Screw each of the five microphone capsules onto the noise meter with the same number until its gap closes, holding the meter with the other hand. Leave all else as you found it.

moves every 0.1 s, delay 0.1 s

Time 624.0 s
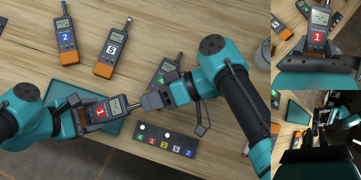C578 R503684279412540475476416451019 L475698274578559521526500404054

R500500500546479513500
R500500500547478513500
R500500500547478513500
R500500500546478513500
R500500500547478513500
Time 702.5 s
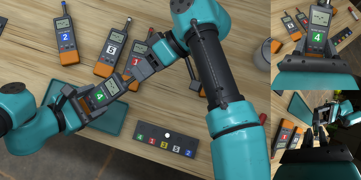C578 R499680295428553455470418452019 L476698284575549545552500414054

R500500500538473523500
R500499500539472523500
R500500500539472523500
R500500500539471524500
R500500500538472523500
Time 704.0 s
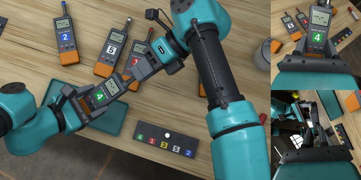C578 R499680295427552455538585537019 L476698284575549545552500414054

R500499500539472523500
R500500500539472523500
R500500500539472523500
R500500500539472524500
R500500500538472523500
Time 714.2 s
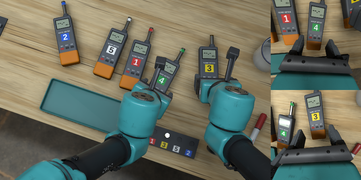C578 R550712300501587550600500498071 L512713291524588541585501448065

L498491487498514503464
L499495488498515503500
L501496488498516502500
L500497488498517502500
L501497487498518502500
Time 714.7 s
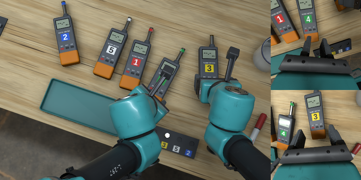C578 R550712300501587550600500498071 L511710285530590531569502428029

L500497487498519501500
L500497486498520501500
L500496485499521500500
L501497485499521499500
L500496483499524498500
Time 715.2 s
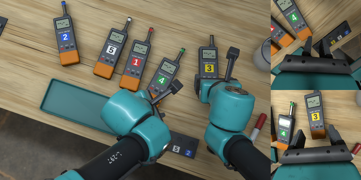C578 R550712300501587550600500498071 L512708277538592514536499407024

L500495480500528497500
L499495479500530496500
L499501479500530495500
L499507481501528494500
L499507487501519495500
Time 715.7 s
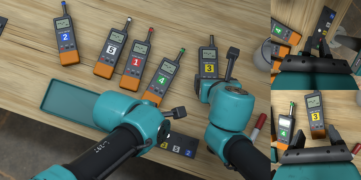C578 R550712300501587550600500498071 L512706267545589495492498400024

hold
L500501499
hold
R500501501
R501508505
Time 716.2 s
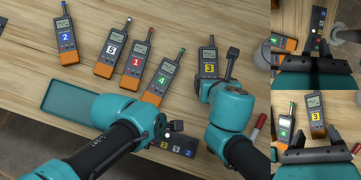C578 R550712300501587550600500498071 L512708262548586485470501405024

R503516509500501500500
R503522513
R502524514
R501519511
R500510506
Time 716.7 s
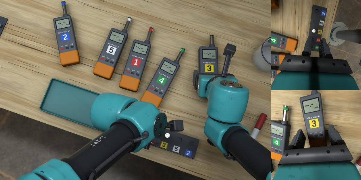C578 R551722306501587550600500497071 L512708262548586485470500405024

R500504503
hold
R500500500
R500500500500500500460
R500500500500500500460
R500500500500500500460
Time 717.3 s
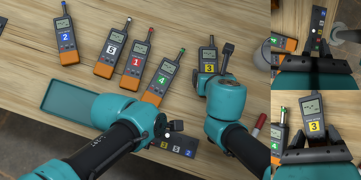C578 R551724307501587550600500497071 L512708263548586485470500405024

R500500500500500500460
R500500500500500500490
R500500500500500500490
R500500500500500500490
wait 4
R500487500
R500474499
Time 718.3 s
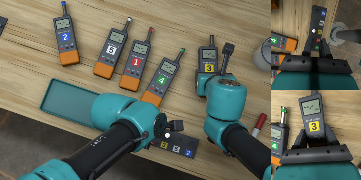C578 R551724307501587550600500497055 L512708262548586485470500405024

R500463497501498499500
R501463494500495499500
R502471489500489500500
R502483483499485500500 L501502500
R503491482500485500500 L511511502
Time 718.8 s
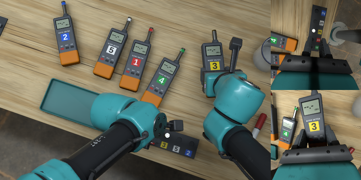C578 R552708304497587550600500506055 L512708263548586485470500405024

R502492483500485500500 L520520503
R503494484500486500500 L521521502
R502493484501486500500 L512511501500500500500
R503494483501486500500 L504503500
R503493483501485501500
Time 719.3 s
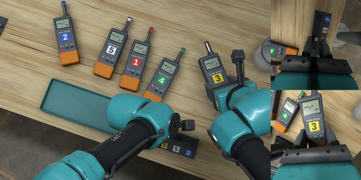C578 R553703294482586547594500535055 L519715263548587485470500405024

R503493482501485501500
R503493480502485501500
R503491478504485502500
R504490474505485504500
R506488470506485506500
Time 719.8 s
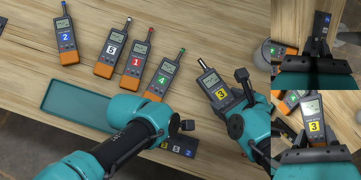C578 R555699283466583545580500560055 L519715263548586485470500405024

R506487466507485508500
R506485464508486509500
R506486466508487508500
R505490477506491505500
R502497491502496503500
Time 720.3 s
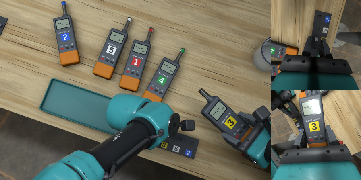C578 R557693267446572545564500577055 L519715263548586485470500405024

R500500499
hold
hold
hold
L503506498499501500500
L507512495
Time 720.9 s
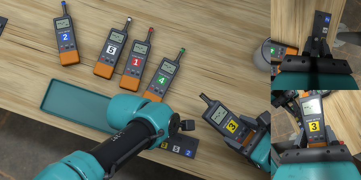C578 R558692264443569544561501579055 L519715263548587485470500405024

L509515495499501501500
L508514496
L506511498
L503506499
hold
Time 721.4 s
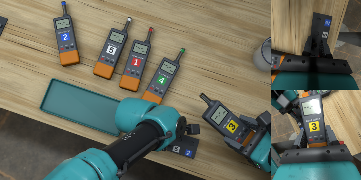C578 R558692264443570544561501579055 L523722261547587483469499405024

L500501500
L500500500500500500483
hold
hold
hold
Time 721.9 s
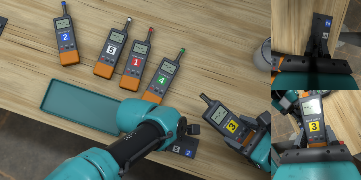C578 R558692264443570544561501579055 L523723261547587483469498405013

hold
hold
L500492500500499500504
L500484500499498500500
L500475502494493501500
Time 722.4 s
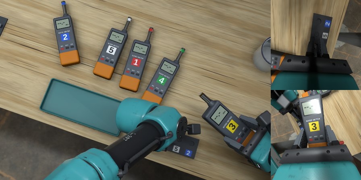C578 R558692264443570544561501579055 L523720261547587484470498405012

L500471506488485503500
L501473511479474506500
L501481514472465509500
L501485516469461512500
L501485516468461513500
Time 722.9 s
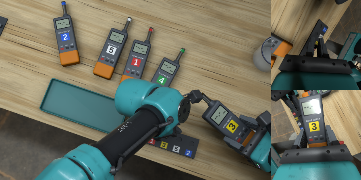C578 R558692264443570544562501579055 L524708266547585476507469405012

L500485516468460515500
L500485516468461517500
L501485516469462518500
L501485516469463519500
L501485515470464520500
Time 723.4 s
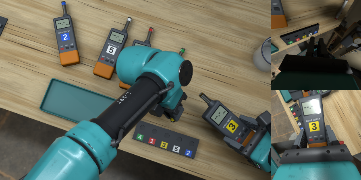C578 R558692264443570544562501579055 L524699275545579459578443474012

L501485515470465522500
L500485515471466523500
L501487515472467524500
L501486515472468525500
L501486515472469526500
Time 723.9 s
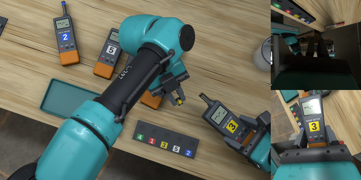C578 R558692264443570544562501579055 L524691284543572446585489552012

L501486514473470527500
L502487512474471527500
L507492505481479521500
L513499496489488512500
L513502494494494506500
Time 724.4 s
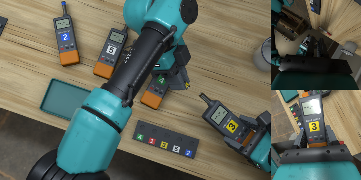C578 R558692264443570544561501579055 L526685289540565436544548576012

hold
hold
hold
L503500498
L506501497
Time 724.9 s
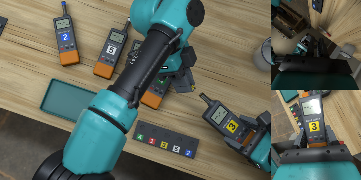C578 R558692264443570544562501579055 L528685288540564435540552576012

L507501496500500499500
L507502497
hold
hold
hold
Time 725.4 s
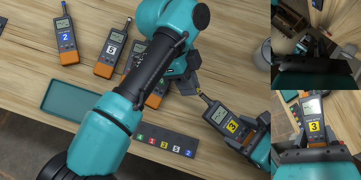C578 R558692264443570544561501579055 L531686286541564435540551576012

L502500499499500500500
L503501498499500499500
L503501498
L502500498
hold
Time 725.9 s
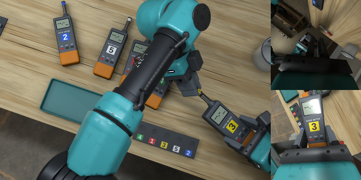C578 R558692264443570544562501579055 L532686286541563434541552575012

L501501499501501500500
L501501500506502495500
L501501501513504490500
L502501502520507485500
L502501503524508481500
